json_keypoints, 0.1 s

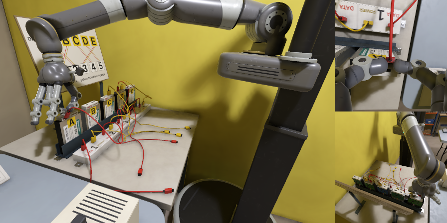R 569 507 185, -24 2 -97, -40 91 12, 7, tips 0 -17 159, 30 103 174, 0 13 160, -30 100 175. Base. Camera -53 755 454, 52 -76 -39, -80 -59 8
{"arm": {"points": [597.3, 504.5, 301.9, 574.2, 495.2, 183.8, 563.3, 519.6, 187.0], "thumb": [0.0, -17.2, 158.9], "index": [30.3, 102.6, 173.6], "middle": [0.0, 13.1, 160.4], "ring": [-30.3, 99.9, 174.7]}, "base": [0.0, 0.0, 0.000]}

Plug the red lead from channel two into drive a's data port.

{"arm": {"points": [600.3, 505.5, 309.9, 581.7, 500.8, 191.0, 574.3, 519.3, 193.1], "thumb": [0.0, -4.5, 151.1], "index": [30.3, 107.7, 170.1], "middle": [0.0, -5.8, 149.1], "ring": [-30.3, 99.8, 174.8]}}
